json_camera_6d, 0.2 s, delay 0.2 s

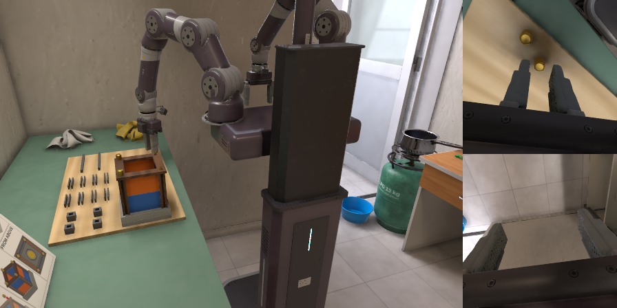R 112 -222 1348, 0 91 41, -94 14 -31, 94. L -320 -24 1294, 0 91 40, 76 26 -59, 28. Base. Camera 563, 1 -91 -41
{"right": {"position": [0.112, -0.222, 1.348], "rotation": [0.341, 0.385, -0.858, -0.940, 0.137, -0.312], "gripper": 0.094}, "left": {"position": [-0.320, -0.024, 1.294], "rotation": [0.645, -0.307, 0.700, 0.764, 0.263, -0.589], "gripper": 0.028}, "base": [0.000, 0.000, 0.000]}

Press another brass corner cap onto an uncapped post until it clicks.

{"right": {"position": [0.112, -0.222, 1.348], "rotation": [0.341, 0.386, -0.857, -0.940, 0.136, -0.313], "gripper": 0.094}, "left": {"position": [-0.321, -0.002, 1.305], "rotation": [0.645, -0.307, 0.700, 0.764, 0.263, -0.589], "gripper": 0.028}, "base": [0.000, 0.000, 0.000]}
